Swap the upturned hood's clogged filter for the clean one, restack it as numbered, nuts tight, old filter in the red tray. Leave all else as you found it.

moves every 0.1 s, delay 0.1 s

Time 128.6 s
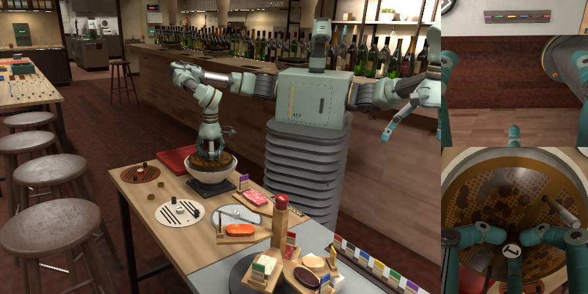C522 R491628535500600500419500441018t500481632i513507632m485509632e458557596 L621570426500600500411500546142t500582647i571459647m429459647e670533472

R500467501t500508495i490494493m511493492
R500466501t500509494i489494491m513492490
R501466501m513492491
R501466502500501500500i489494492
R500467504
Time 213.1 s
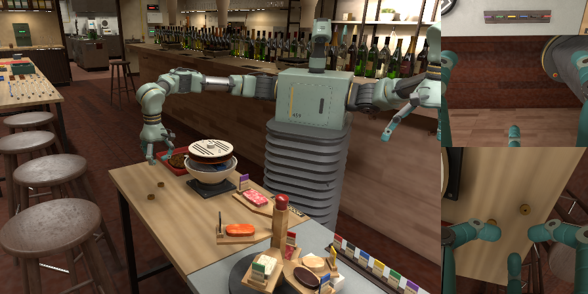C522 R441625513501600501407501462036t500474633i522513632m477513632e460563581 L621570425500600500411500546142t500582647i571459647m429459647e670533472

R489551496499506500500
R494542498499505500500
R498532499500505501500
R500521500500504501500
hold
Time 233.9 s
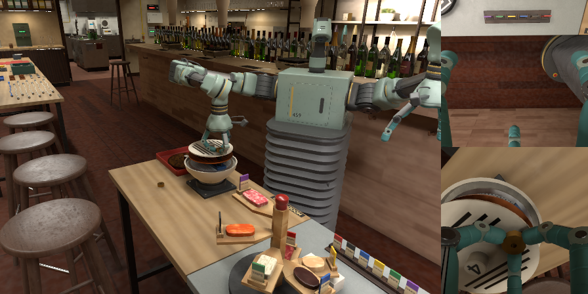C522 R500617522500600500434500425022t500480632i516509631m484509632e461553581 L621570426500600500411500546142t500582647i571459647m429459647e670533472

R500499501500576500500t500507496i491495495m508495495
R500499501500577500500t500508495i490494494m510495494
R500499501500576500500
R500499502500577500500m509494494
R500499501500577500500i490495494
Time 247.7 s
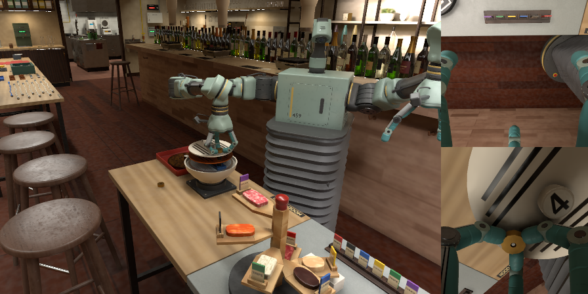C522 R500618523500600501582500558021t500480632i516508632m486511632e460569579 L621570425500600500411500546142t500582647i571459647m429459647e670533472

R500499500500576500500i495500497
R500499500500576500500i494500497
R500499500501577500500t500506497i493499497m502491496
R500499501500577500500t500507496i491498495m504491495
R501499501500577500500i489498494m507494495
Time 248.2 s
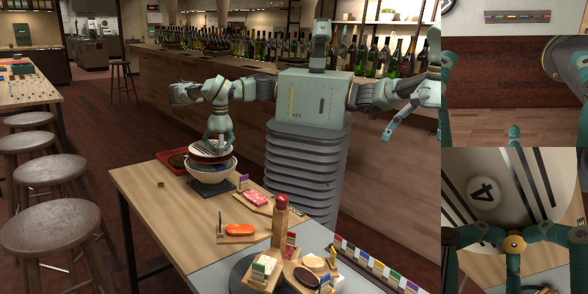C522 R500618522500600500588500452022t500480632i518507632m484508632e460575577 L621570425500600500411500546142t500582647i571459647m429459647e670533472

R500499500500573500500t500507496i488499494m507492494
R500499501500552500500
R501499502500528500500i490497495
Ri491498496m503490495
hold
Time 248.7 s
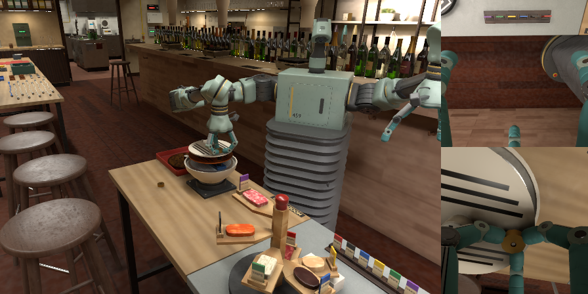C522 R500618522500600500528500404021t500480632i516508632m487511632e461581576 L621570425500600500411500546142t500582647i571459647m429459647e670533472

hold
Rt500506497i493499497m504494497
R501498502t500502499i497500499m501497499
R501496502t500499500i501500500m499500500
R501494501t500498500i502501500m498500500
R501485501t500497500i503502500m497500500
R500475501500498500500t500496499i503502499m496501499
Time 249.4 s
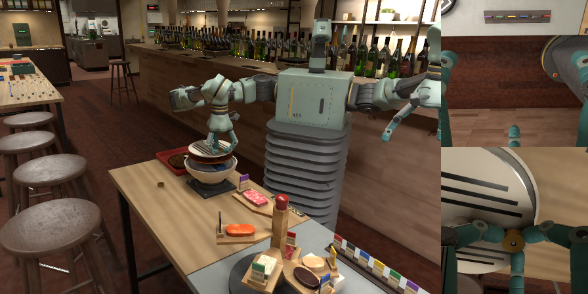C522 R500617522500600500527500404026t500477633i518509632m485513633e461581575 L621570425500600500411500546142t500582647i571459647m429459647e670533472

R494470502500486500500t500496499i504503500m494501499
R487472504500472500500t500498500m494501500
R473478507500459500500i502502501m496500501
R462484510500451500500
R451491512500446500500
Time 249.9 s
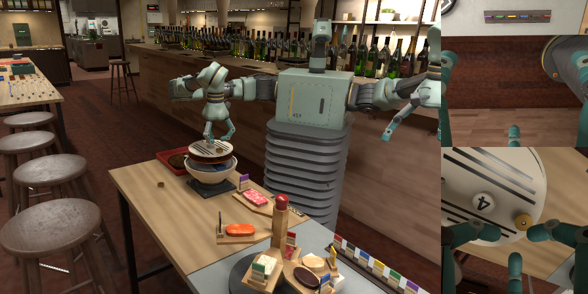C522 R495606523500600500557500418035t500474633i522512632m478513632e460572578 L621570425500600500411500546142t500582647i571459647m429459647e670533472

R445496513499443500500
R443502514499440500500i500501500
R444507514499437500500
R446512513500435501500
R447516513500435501500
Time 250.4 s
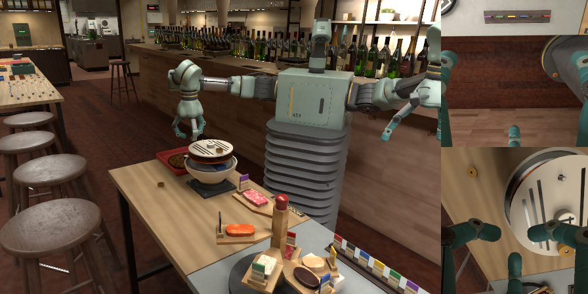C522 R471606528501600500599499490036t500474633i522513632m478513633e458565594 L621570426500600500411500546142t500582647i571459647m429459647e670533472

R449522513500435501500
R450529513499435501500
R453536512499436501500
R459543510499440501500
R467549508500445501500
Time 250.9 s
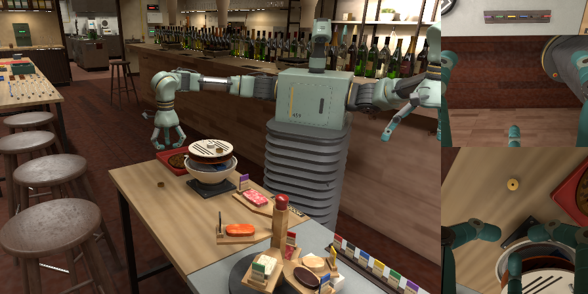C522 R449618533501600500566500575036t500474633i522513633m478513633e457566603 L621570426500600500411500546142t500582647i571459647m429459647e670533472

R477553506500449501500
R487553504500459501500
R495551503500473500500e499515495
R499543501499486500500
R501534501
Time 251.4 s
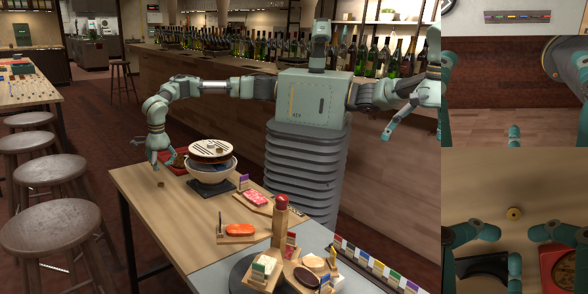C522 R441641535500600501511499599036t500474633i522513633m478513633e457573603 L621570426500600500411500546142t500582647i571459647m429459647e670533472

R501523500
hold
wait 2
R501498501
hold
R501504501
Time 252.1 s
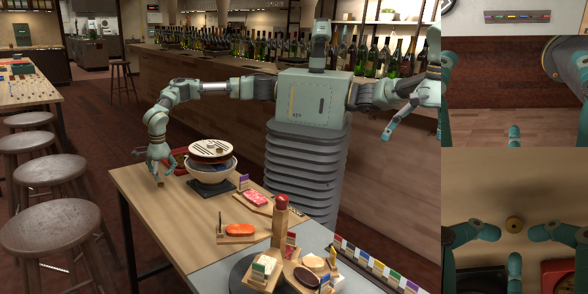C522 R441649535500600500508500600036t500474633i522513633m478513633e457576603 L621570426500600500411500546142t500582647i571459647m429459647e670533472

R501514501
R501522501
R501523501
R500519501
R500513501
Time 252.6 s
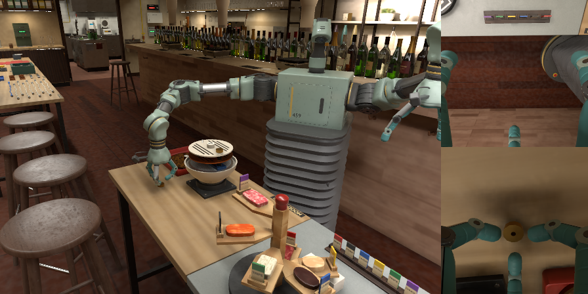C522 R441655535501600500508500600036t500474633i522513633m478513633e457579602 L621570426500600500411500546142t500582647i571459647m429459647e670533472

R501508501
hold
hold
R501499500
Rt500505500i496497500m504497500
hold
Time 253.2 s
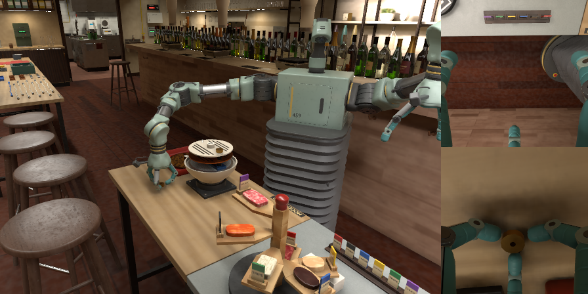C522 R441660535500600500508500600036t500474633i522513633m478513633e457580601 L621570426500600500411500546142t500582647i571459647m429459647e670533472

Rt500505500i496497500m504497500
Rt500503500i496498500m504497500
Rt500503500m503498500
Rt500500499i498499499m502499499
Rt500503497i494497496m506497496
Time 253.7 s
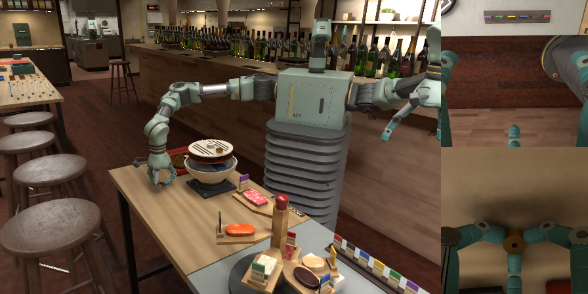C522 R441660535500600500508500600024t500480633i517510633m483510633e457580601 L621570426500600500411500546142t500582647i571459647m429459647e670533472

Rt500506495i490494492m510494492
Rt500507495i489494492m511494492
Rt500506497i490495494
Rm510495494
Ri491496495
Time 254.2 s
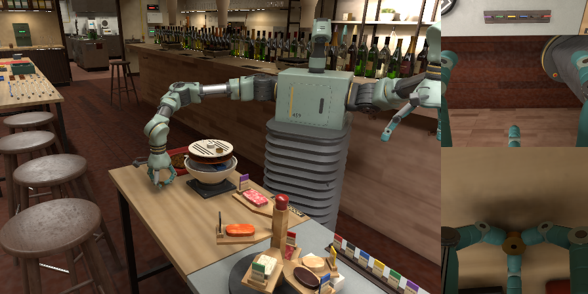C522 R441660535500600500508500600021t500481631i516508631m484509631e457580601 L621570426500600500411500546142t500582647i571459647m429459647e670533472

hold
hold
R501489501
R501479501
R500464501
R500453501
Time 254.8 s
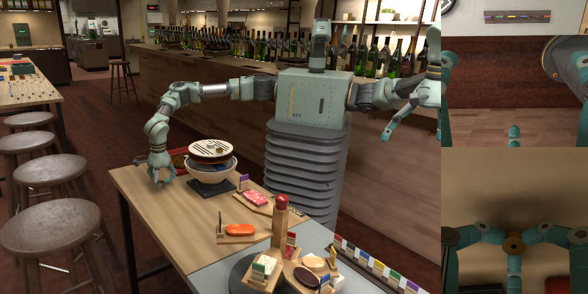C522 R441657535500600500508500600021t500481631i516508631m484509631e457579602 L621570426500600500411500546142t500582647i571459647m429459647e670533472

R501444500500496500500
R503440500500489500500
R505442501501477500500
R508445503501466500500
R514449505500456500500
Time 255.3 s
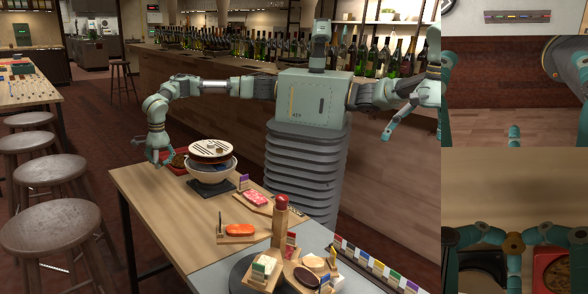C522 R441635535500600500497500600021t500481631i516508631m484509631e457571604 L621570426500600500411500546142t500582647i571459647m429459647e670533472

R519452507500450500500
R526456509500445500500
R531460510500441500500
R536465511500436500500
R539469512500433500500
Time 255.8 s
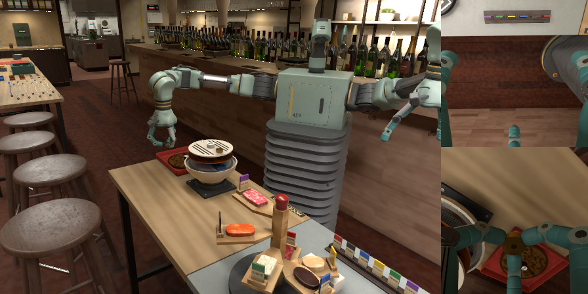C522 R450616538500600500431500572021t500481631i516508631m484509631e458563608 L621570426500600500411500546142t500582647i571459647m429459647e670533472

R542475513500432500500e503486509
R545479514500432500500e503487507
R546485515500433500500m509494494e503489506
R546491515501435500500
R542499514501440500500
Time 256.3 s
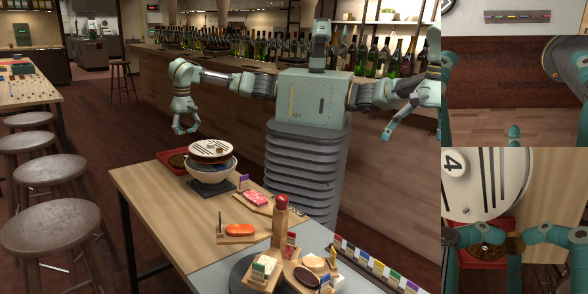C522 R467606543500600499402499481021t500481631i516508631m484509631e459557613 L621570426500600500411500546142t500582647i571459647m429459647e670533472

R537504512501444500500
R529510509500449499500
R521515507500454499500
R512518505500465499500
R506518503500476500500
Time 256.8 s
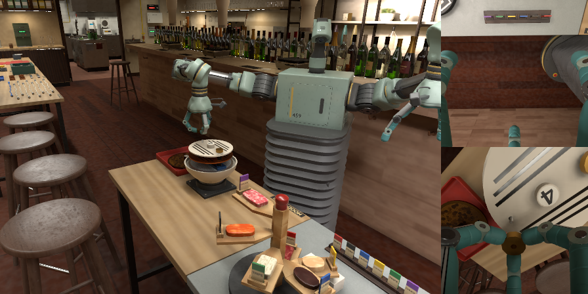C522 R482608548500600500447500415021t500480631i516508631m484509631e459557614 L621570426500600500411500546142t500582647i571459647m429459647e670533472

R502512502500488500500
R501506501
hold
hold
hold
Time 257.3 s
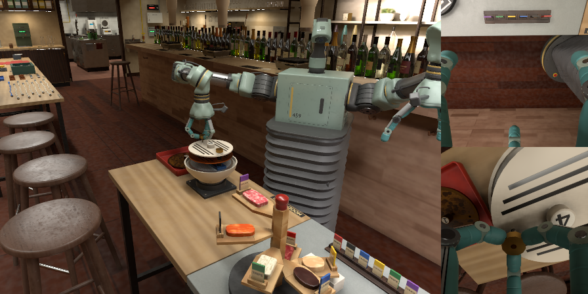C522 R483613548500600500466500406021t500480631i516508631m484509631e459559614 L621570426500600500411500546142t500582647i571459647m429459647e670533472

R501500500
R501502500
R501503500
R501504501
R501504501
R501504501
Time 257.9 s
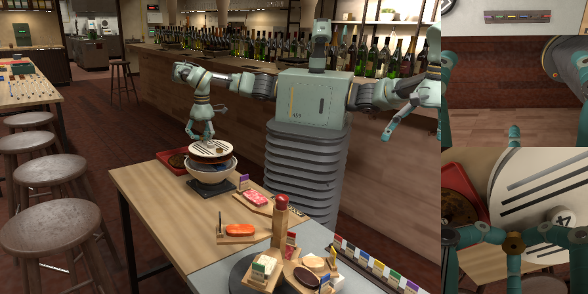C522 R483615548500600500466500406021t500480631i516508631m484509631e459559614 L621570426500600500411500546142t500582647i571459647m429459647e670533472

R501504501
R501503501
R501502501
hold
hold
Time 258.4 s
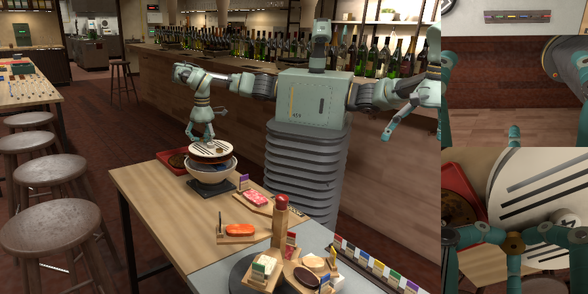C522 R483617548500600500466500406021t500480631i516508631m483509631e459560614 L621570426500600500411500546142t500582647i571459647m429459647e670533472

R500500501500525500500
R500500501500550500500
R500499501500570500500e499503499
R500500501500575500500
R500499501500576500500
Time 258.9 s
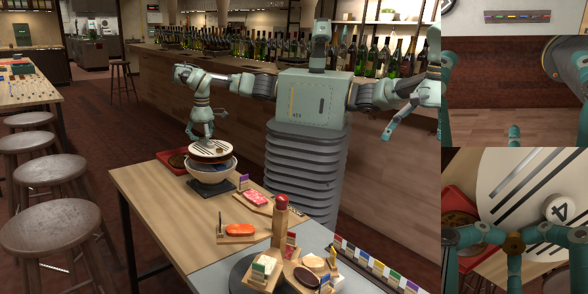C522 R483617548500600500429500430021t500481631i516508631m484509631e459561614 L621570426500600500411500546142t500582647i571459647m429459647e670533472

R500499501500576500500
R500499502500577500500
R501499502500577500500e500502497
R501499502500577500500
R501499502500576500500
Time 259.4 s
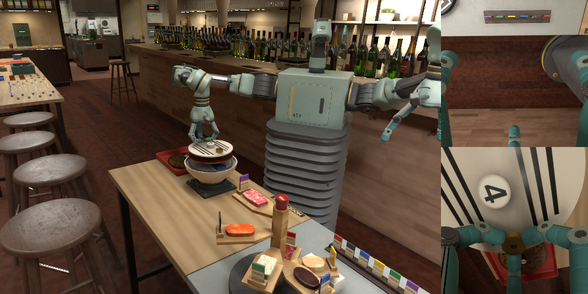C522 R483617548500600500406500534021t500481631i516508631m484509631e459563614 L621570426500600500411500546142t500582647i571459647m429459647e670533472

R501499502500576500500
R501499502500576500500
R501500501501577500500
R502500501501577500500e499502495
R502499501500577500500
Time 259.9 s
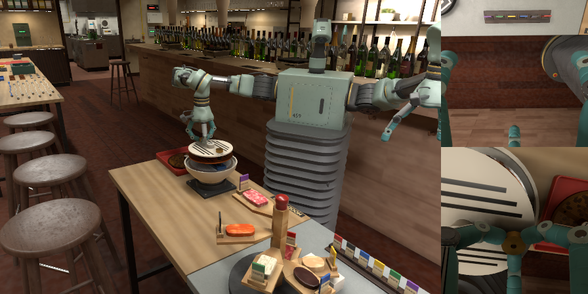C522 R483617549500600500489500599021t500480631i516508631m484509631e458565614 L621570426500600500411500546142t500582647i571459647m429459647e670533472

R502499501500576500500
R502499501500576500500
R502500501500576500500t500506496i490498495m508493494
R502499500500577500500
R501499500500577500500e499503497
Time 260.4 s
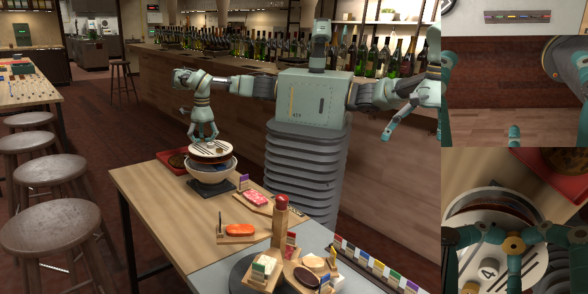C522 R483617549500600500585500553021t500480631i516508631m484509631e458567614 L621570426500600500411500546142t500582647i571459647m429459647e670533472

R501499500500576500500
R501499500500576500500
R501500500501576500500
R501499500500577500500
R500499500500577500500
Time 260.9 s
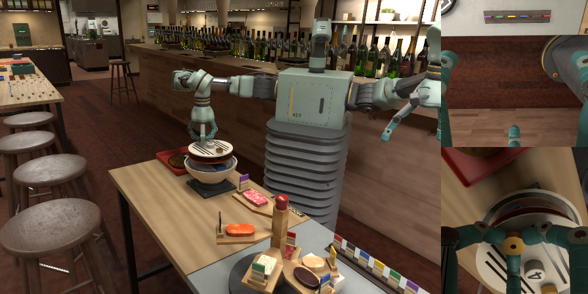C522 R483617548500600500584500446021t500480631i516508631m483508631e458569613 L621570426500600500411500546142t500582647i571459647m429459647e670533472

R500499500500572500500e500502496
R500499500500551500500
R500499501500527500500
hold
hold
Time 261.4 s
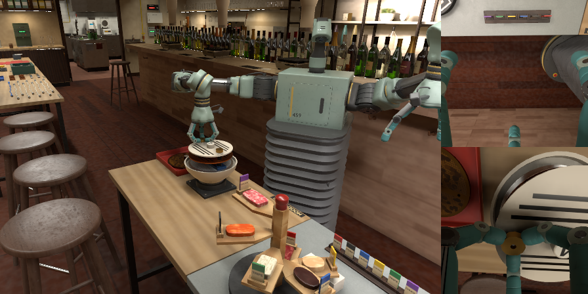C522 R483617548500600500511500401021t500480631i516508631m483508631e458570613 L621570426500600500411500546142t500582647i571459647m429459647e670533472

hold
R501498501t500505498i493497497m507496496
R501497501500496500500t500502499i498499499m503498499
R501495500500475500500t500499500i501500500m499500500
R501493500500451500500t500498500i502501500m498501500
R501494500500433500500t500497499i503501499m498501499
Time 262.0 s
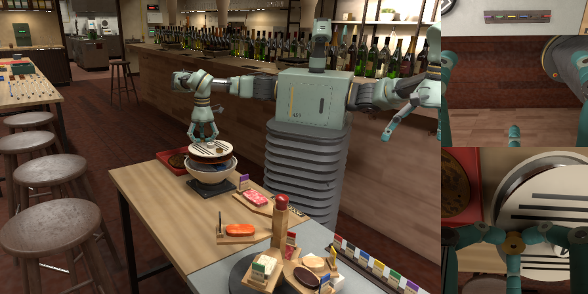C522 R483617548500600500517500401023t500479631i516509632m482508632e458569613 L621570426500600500411500546142t500582647i571459647m429459647e670533472

R501495501500426500500t500497499i502501499m498502499
R502498501500424500500t500498500i502501500
R501499502500424500500i502502501m498502501
R501499502500424500500t500499501i502502501
R501499502500424500500i502502501m499502501
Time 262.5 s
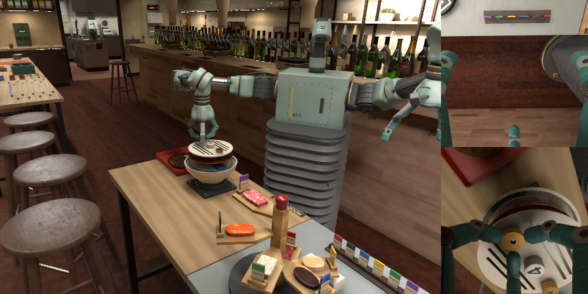C522 R484615548500600500594500465030t500476631i519510631m480510631e458568613 L621570426500600500411500546142t500582647i571459647m429459647e670533472

R501498502500423500500t500500501e500493502
R501499502500423500500t500500501i501501501
R500498502499424500500
R500499501500424500500
R499499501500424500500
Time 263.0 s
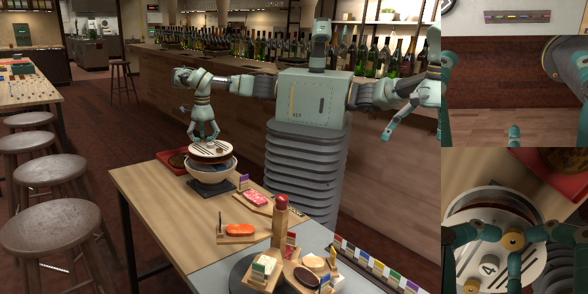C522 R484615549500600500572500569033t500475632i521512632m479512632e458565614 L621570426500600500411500546142t500582647i571459647m429459647e670533472

R500499501500424500500
R500499501500424500500
R500499501499424500500e501494501
R500498500499423500500
R500498500499423500500
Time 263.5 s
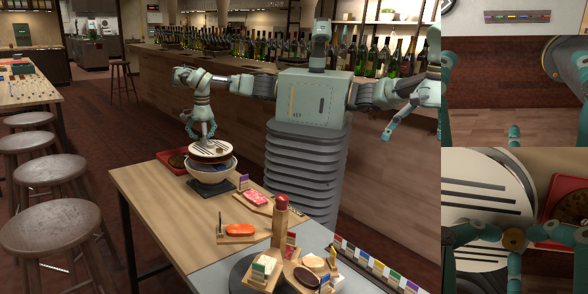C522 R483616549500600500469500595033t500475633i521512633m479512632e458564614 L621570426500600500411500546142t500582647i571459647m429459647e670533472

R500498500500424500500
R500499500500424500500
R500499500500424500500
R501499500500424500500e500493499
R501499500500424500500
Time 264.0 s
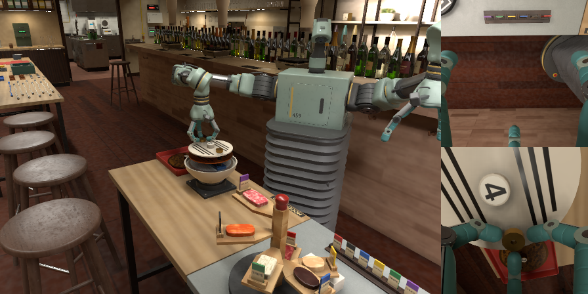C522 R483615548500600500401500513033t500475633i521512633m479512632e459562614 L621570426500600500411500546142t500582647i571459647m429459647e670533472

R501499500499424500500t500505500i496498500m503498501
R501502500500424500500m504498501
R501504500500428500500t500505500i496498500
R501503500500448500500t500499500i499500500m501500500
R501501500t500501498i498498498m503498497
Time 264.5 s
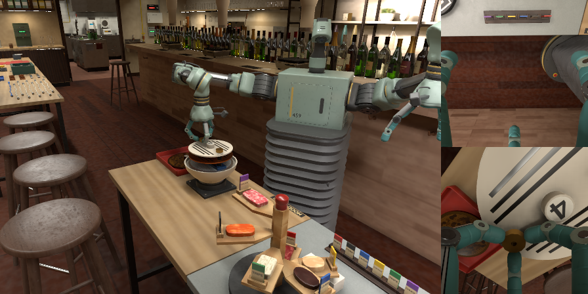C522 R483616548500600500445500417026t500479633i518511633m482511633e459560614 L621570426500600500411500546142t500582647i571459647m429459647e670533472

R501501501500491500500t500506496i496494496m507496495
Rt500509495i493492494m511494493
Rm509495494
R501499501500504501500t500507496m508495495
R501499501500525501500
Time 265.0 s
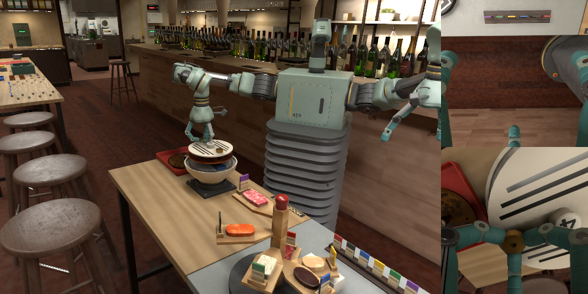C522 R483617548501600500466500406022t500480632i515510631m484509631e459560615 L621570426500600500411500546142t500582647i571459647m429459647e670533472

R501499501501549500500
R501499501501568500500e499501497
R501499501501575500500
R501499501500576501500
R501499501500576500500
